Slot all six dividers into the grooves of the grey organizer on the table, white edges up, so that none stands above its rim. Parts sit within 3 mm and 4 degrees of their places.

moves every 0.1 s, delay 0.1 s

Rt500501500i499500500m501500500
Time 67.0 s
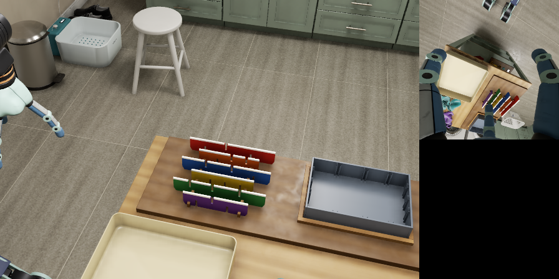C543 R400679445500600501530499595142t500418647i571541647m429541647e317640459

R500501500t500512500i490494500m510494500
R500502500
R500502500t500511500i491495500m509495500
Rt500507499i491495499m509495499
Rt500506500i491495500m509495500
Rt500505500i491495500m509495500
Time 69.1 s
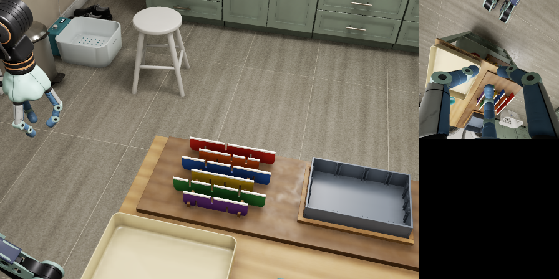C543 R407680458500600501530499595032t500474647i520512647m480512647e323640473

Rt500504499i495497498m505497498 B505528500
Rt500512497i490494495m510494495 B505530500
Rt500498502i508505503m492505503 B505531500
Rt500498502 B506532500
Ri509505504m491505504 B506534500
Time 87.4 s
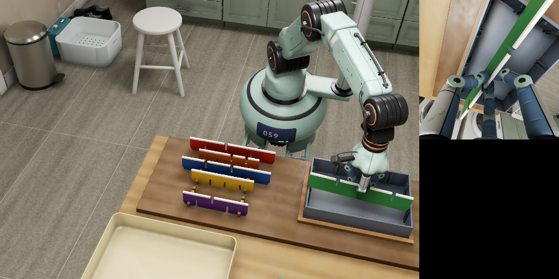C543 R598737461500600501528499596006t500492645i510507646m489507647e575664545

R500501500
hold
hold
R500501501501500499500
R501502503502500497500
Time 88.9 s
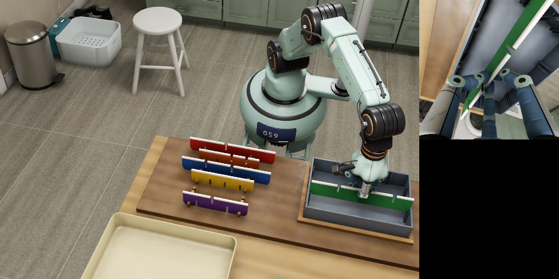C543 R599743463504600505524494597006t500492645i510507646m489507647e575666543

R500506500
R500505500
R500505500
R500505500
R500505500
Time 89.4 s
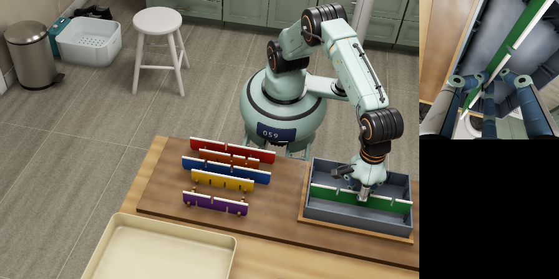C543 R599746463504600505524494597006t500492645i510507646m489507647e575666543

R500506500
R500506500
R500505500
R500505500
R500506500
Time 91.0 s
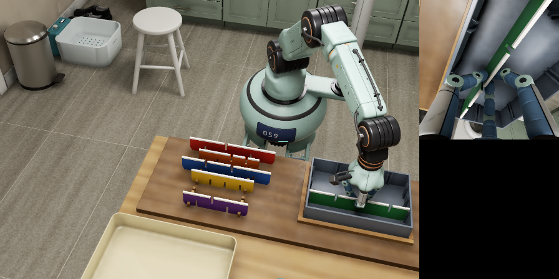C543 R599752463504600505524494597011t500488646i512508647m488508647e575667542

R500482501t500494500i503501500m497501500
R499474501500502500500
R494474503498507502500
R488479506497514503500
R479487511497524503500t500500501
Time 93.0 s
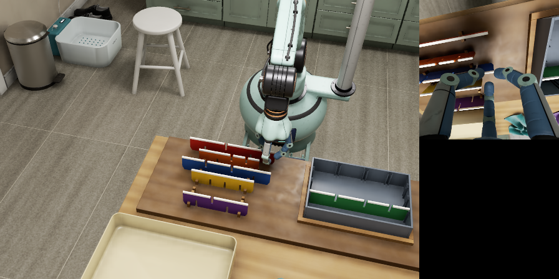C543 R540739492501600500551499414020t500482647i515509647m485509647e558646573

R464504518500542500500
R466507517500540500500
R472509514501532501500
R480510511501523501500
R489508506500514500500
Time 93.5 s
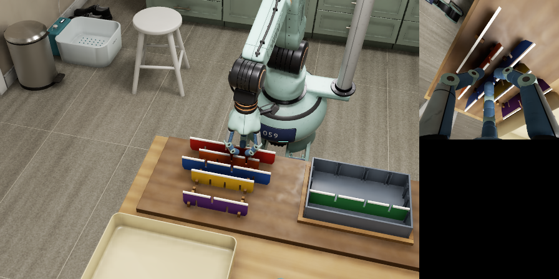C543 R522742501500600500484500401020t500482647i515509647m485509647e555646575

R496505502500506500500
R499502501
hold
hold
R500503500t500495500i504502500m496502500
R500508500
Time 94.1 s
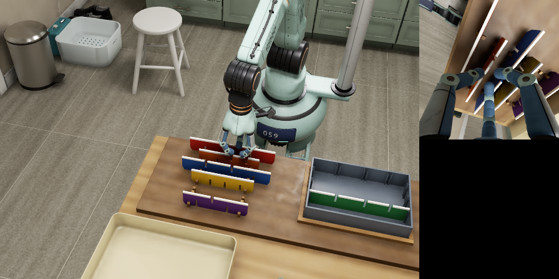C543 R520744502500600500475500403020t500482647i515509647m485509647e554646575

R500515500
R500520501
R500518502
R501511503
R501505502
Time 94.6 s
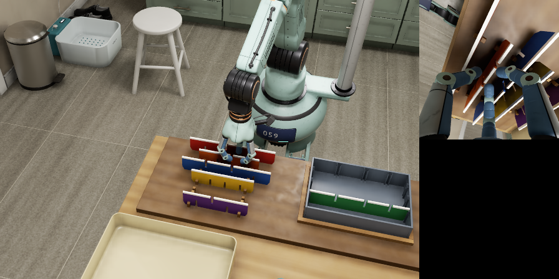C543 R520751503500600500475500403029t500477647i519511647m481511647e553647573

R500501501
hold
hold
Rt500511500i492495500m508495500
Rt500512500
Rt500512500i492495500m508495500
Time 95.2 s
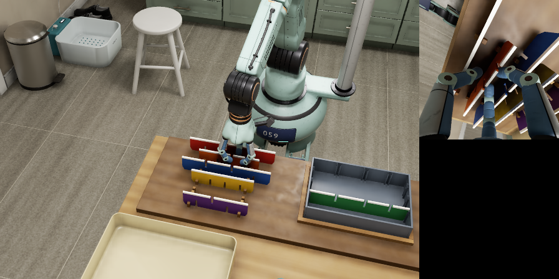C543 R520752503500600500475500403022t500482647i517510647m483509647e553647572

Rt500509498
Rt500507498
Rt500510496i496498498m504498498
Rt500513495i495497498m505497497
Rt500514494i494495497m506495496
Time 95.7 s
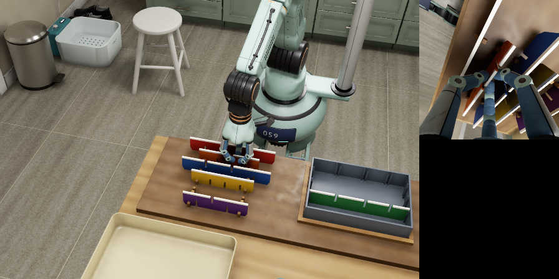C543 R520752503500600500475500403008t500492647i511508647m489508648e553647572

Rt500515492i494492496m507493495
Ri493489495m507489494
Rt500512491i493486493m508486493
hold
hold
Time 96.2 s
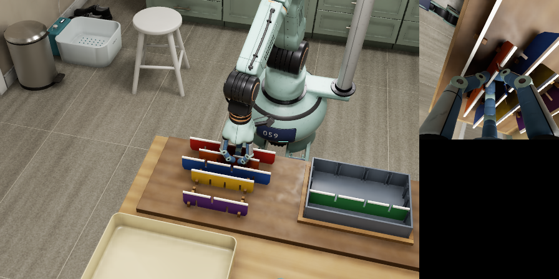C543 R520752503500600500475500403006t500493646i510508647m489508647e553647572

R500497500500500501500
R500491500
R501480500500500501500
R503470500
R510465497
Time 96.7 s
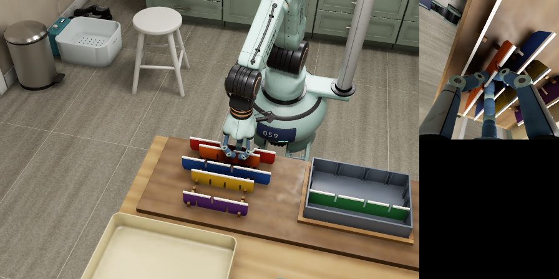C543 R520746503499600500475500403006t500492646i510507646m489507647e554646574

R520466494500499501500
R535476489500495500500
R550487484500489500500
R558495481500481500500
R561499480500475499500
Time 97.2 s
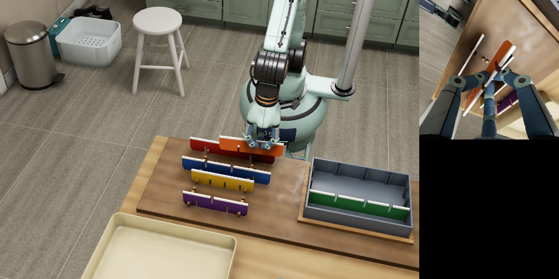C543 R538733498497600500487499401006t500492646i510507646m490507647e558644579

R563500480500471499500
R563500480500469499500
R562501480500468499500
R563501479500467499500
R563501479500467500500
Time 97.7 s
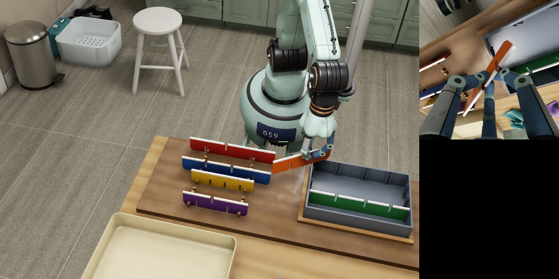C543 R572733487498600499541500409006t500492646i510507646m490507647e563646573

R563500479500467500500
R563500480500468499500
R562501480500469499500
R560503480500469499500
R555506482500472499500
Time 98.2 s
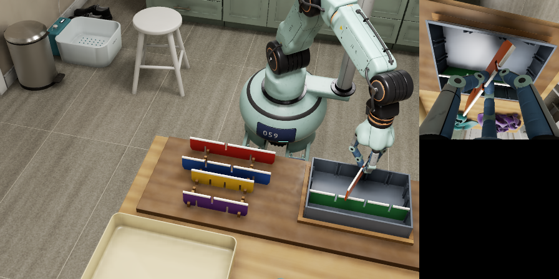C543 R607733477499600498586500449006t500492646i510506646m490507647e574653560

R540508487500479499500
R527509491500486499500
R513506495499493499500
R504504498
R500501500500499500500
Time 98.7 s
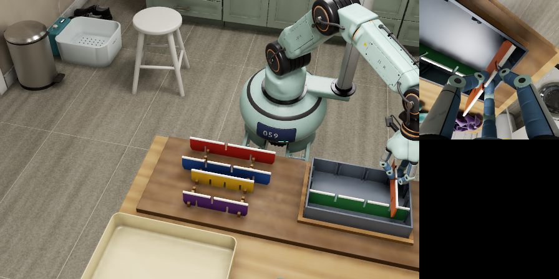C543 R623737472500600498597500475006t500492646i510506646m490507647e584661550

hold
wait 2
R500500500
R500502500500501499500
R500503500499502498500
R500504500499501498500
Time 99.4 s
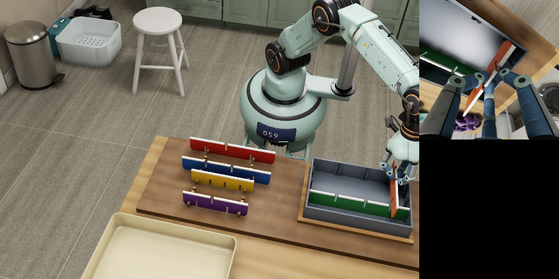C543 R623738472500600499597499476006t500492646i510506646m490507647e584661550

R500505500
R500506499
R500506500
R500506500
R500505500
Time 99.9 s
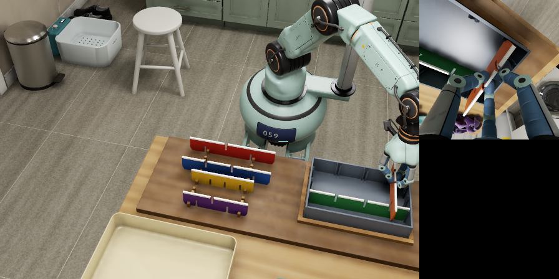C543 R623741472502600498597497475006t500492646i510506646m490507647e583661550

R500505500
R500506500
R500506500
R500506500
R500505500
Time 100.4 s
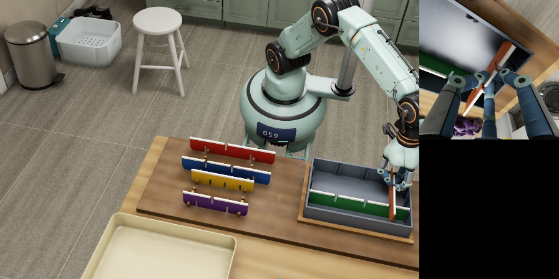C543 R623744472502600498597497475006t500492646i510506646m490507647e583662550

R500505500
R500506500
R500506500
R500506500
R500505500
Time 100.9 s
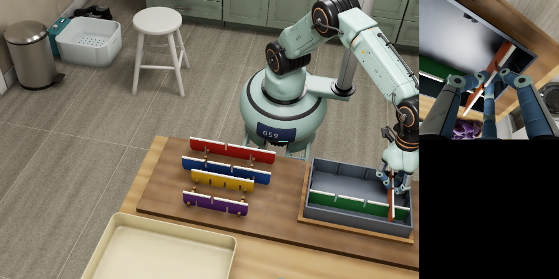C543 R623747472502600498597497475006t500492646i510506646m490507647e584662549

R500505500
R500506500
R500506500
R500506500
R500504500
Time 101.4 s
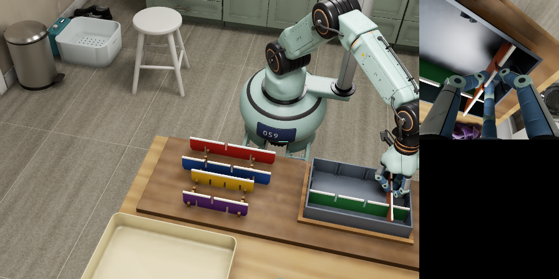C543 R623750472502600498597497475006t500492646i510506646m490507647e584663548

hold
R500500500
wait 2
R500500500t500501500i500499500m500499500
R501501500t500501500i499500500m501500500
R502501499t500498500i502501500m498501500
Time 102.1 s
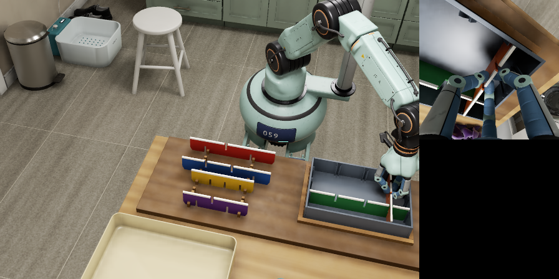C543 R623751472502600498597497475006t500492646i511507647m489507647e584663548

R502500499t500497499i503501499m497501499
R501497500t500493499i506502499m494502499
R501492500t500492499i504502500m496502500
R500482500t500494500
R497475501501501500500t500498501
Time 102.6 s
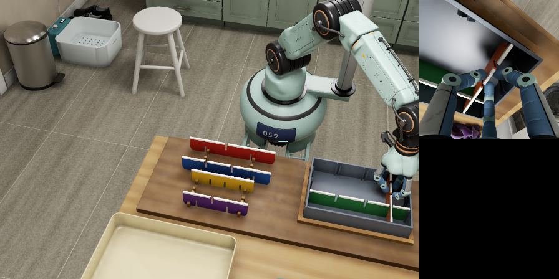C543 R624750472502600498597497475018t500484646i515509646m485509646e584663548

R490474502501504501500
R481479504502508502500
R467488507502514501500
R454496509501518501500
R445499511501522500500
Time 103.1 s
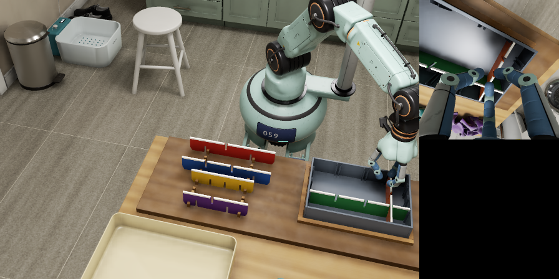C543 R616739473500600500593499463020t500482647i516509646m485509646e580659552

R442500513501523500500
R442500513500523501500
R441500513500524501500
R441500512500524500500
R441500512501523500500
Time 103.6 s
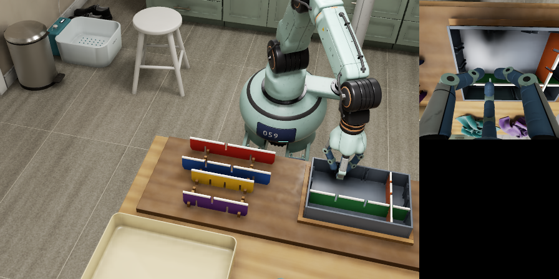C543 R584739479500600500569500428020t500482647i516509646m485509646e567651562

R441500512501523501500
R442500512500524501500
R442500512500524501500
R441500513500524501500
R442500512500523501500
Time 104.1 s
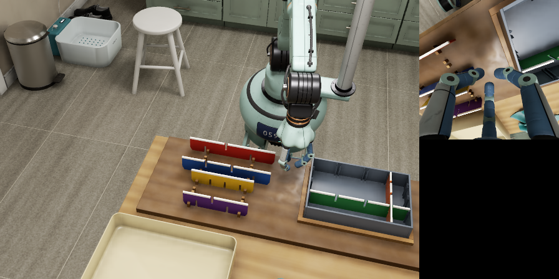C543 R552738485501600500531500405020t500482647i516509646m485509646e559648568

R443501512500523501500
R443504511500523501500
R446506511501522501500
R456509509501517501500
R467510507500513500500
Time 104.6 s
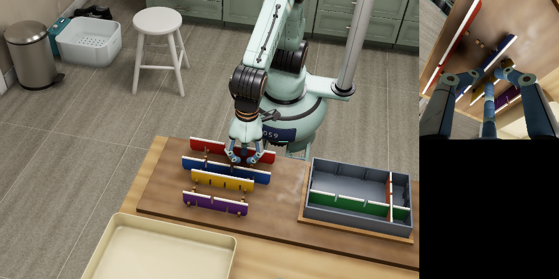C543 R521740492501600500488500401020t500482647i516509646m485509646e552649568

R482507503500508500500
R492504501500503501500
hold
hold
hold
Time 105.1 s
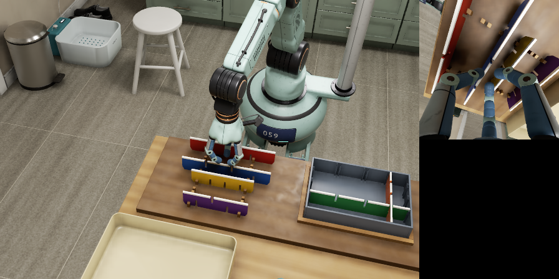C543 R511743493501600500475500403020t500482647i516509646m485509646e549651566

R500504500t500495500i504502500m496502500
R500509500
R501516501
R501521502500500501500
R501519503
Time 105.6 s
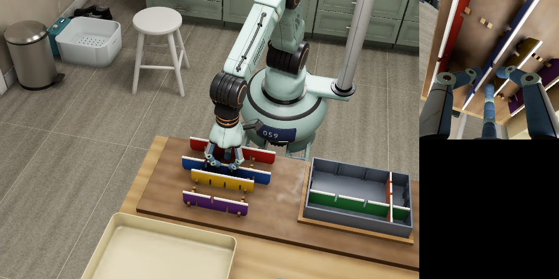C543 R511748494500600500475500403028t500477647i519511646m481511646e549651566

R501512503
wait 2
R500500500
hold
Rt500511500i493496501m507496501
Rt500512500
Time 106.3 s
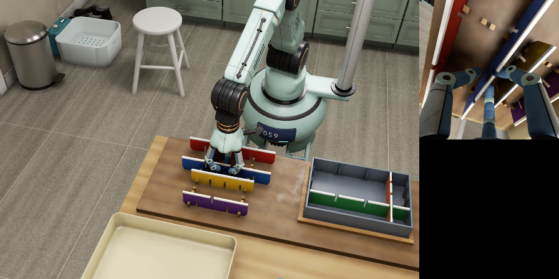C543 R512753495499600500475500403029t500477647i519511646m481511647e548652565

Rt500512499i492495500m508495500
Rt500509498
hold
Rt500508498i496497499m503497499
Rt500510497i494495498m505496498
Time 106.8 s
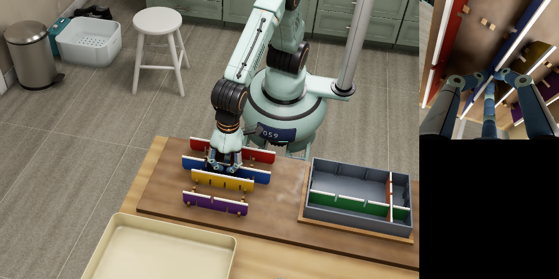C543 R512753495499600500475500403010t500491647i512508647m488508647e548652565

Rt500512496i492493497m507494497
Rt500513494i491491495m508492496
Rt500513492i491489493m509490494
Rt500513491i492488493m509488493
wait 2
R500497500
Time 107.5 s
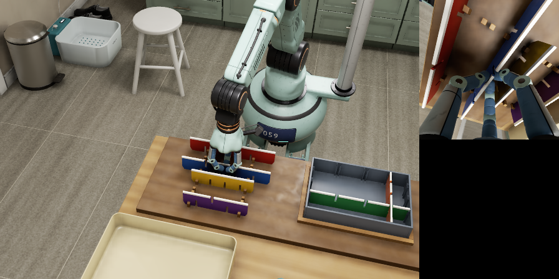C543 R512753495499600500475500403006t500493646i510507647m490507647e548652565

R500492500
R500480500
R502469500
R511464499
R522466498
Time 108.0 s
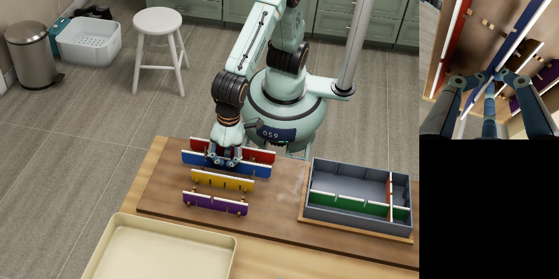C543 R512745494499600500475500403006t500492646i510507647m490507647e550650567

R538475495
R551487493
R560495492
R565499492
R566500491499500499500
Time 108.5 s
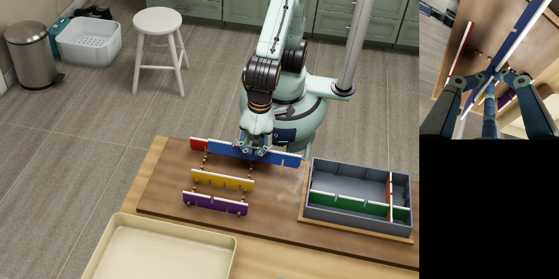C543 R534734492499600500475500403006t500492646i510507647m490507647e557646573

R565500491
R566500491
R566501491
R566501491
R566501491
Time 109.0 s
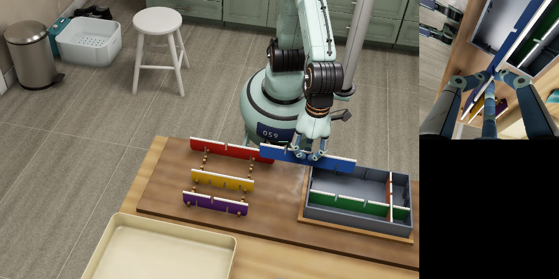C543 R570734488499600500475500403006t500492646i510507647m490507647e563646572

R563503491
R558506491
R544508493
R529509496
R514507498
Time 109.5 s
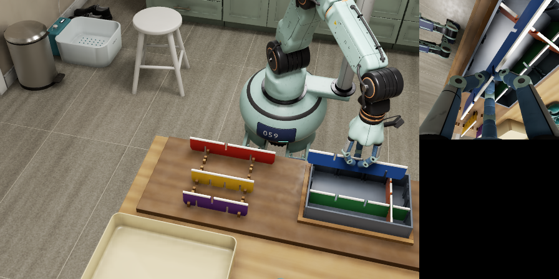C543 R601736484499600500475500403006t500492646i510507647m490507647e572651564

R505504499
hold
hold
hold
R499501500
R498502499
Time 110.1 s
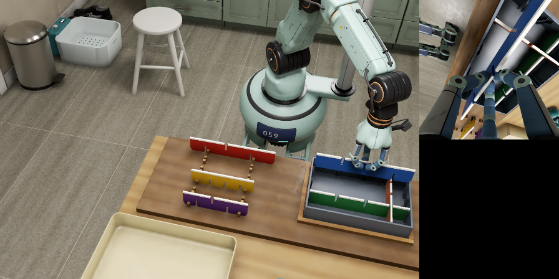C543 R605738484500600500475500403006t500492646i510507647m490507647e573652562

R498504498
R499505499
R500505500
R500505500
R500506500499500500500
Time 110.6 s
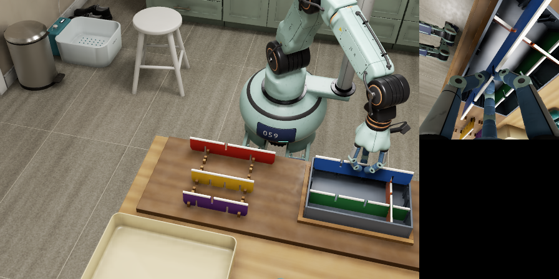C543 R605740483500600500475500403006t500492646i510507647m490507647e573652561

R500506500
R500505500
R500506500
R500506500
R499506500
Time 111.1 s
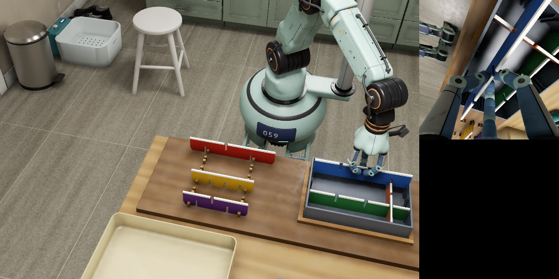C543 R605743483500600499475499403006t500492646i510507647m490507647e574652561

R499506500
R500505500
R500505500
R500506500
R500506500
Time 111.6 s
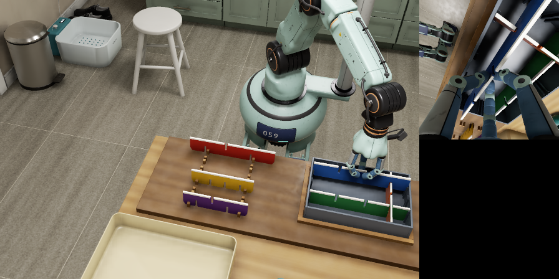C543 R605746483500600499475499403006t500492646i510507647m490507647e574653560

R500505500
R500505500
R500506500
R500506500
R500505500
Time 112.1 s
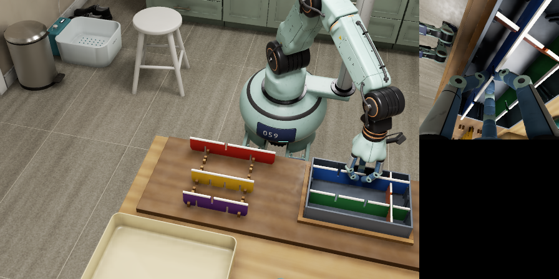C543 R605749483500600499475499403006t500492646i510507647m490507647e574653559

R500503500
hold
hold
R500500500t500501499i500499499m500499499
R500501500t500501500i500499500m500499500
R500502499t500501500i500499500m499500500
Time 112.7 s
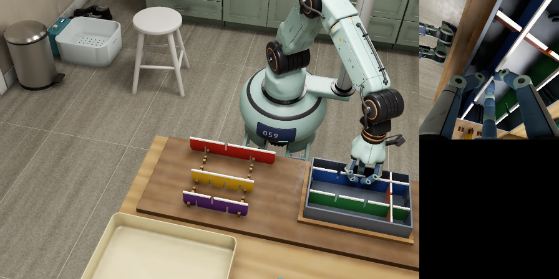C543 R605751483500600499475499403006t500492646i510507647m490507647e574654559

R500501498t500499500i501501500m498501500
R499499498t500497499i503502499m497502499
R499496498t500491499i506503499m494503499
R500492499t500491499i505501500m496501500
R500484500i503500500
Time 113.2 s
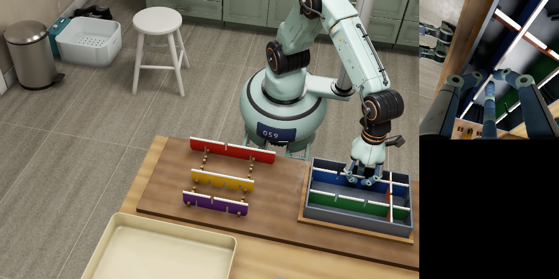C543 R604751482500600499475499403014t500487647i513509647m487509646e574654558

R498475500t500498500m500499500
R489474499501500500500t500501500
R479479497
R464488494
R450495492
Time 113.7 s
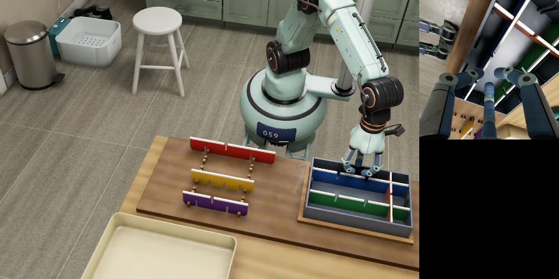C543 R600740482500600500475500403021t500482646i516509647m484509647e572652561

R441499491
R438500491
R437500491
R436500490
R436501490
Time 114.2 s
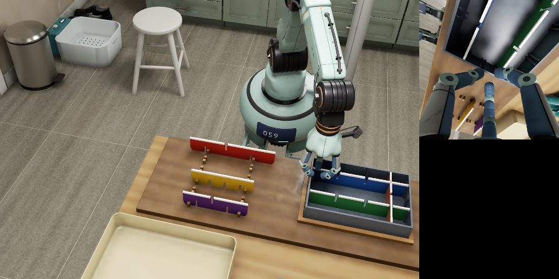C543 R569738477500600500475500403020t500482646i516509647m484509647e563652561

R437501490501500501500
R437500490
R437500490
R436500490
R437501490
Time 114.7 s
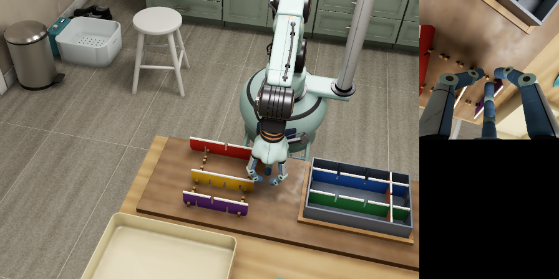C543 R534738471501600501475501403020t500482646i516509647m484509647e553658554

R439504490
R441507491
R452509492
R465510494
R481508497
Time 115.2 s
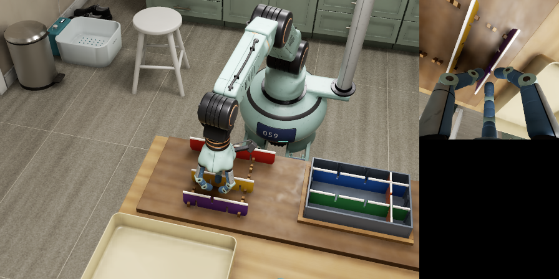C543 R503741465500600501475501403020t500482646i516509647m484509647e539670544

R492505499
hold
hold
hold
R500504500t500496500i504502500m496502500
